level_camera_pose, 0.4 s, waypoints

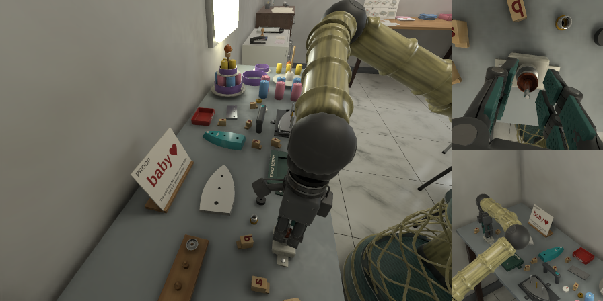R 125 410 222, -1 100 0, 40 0 92, 35. Camera 1279, -1 65 76, 100 2 0
R531602306499600500540500592035

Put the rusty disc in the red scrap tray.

R531603306499600500540500592000
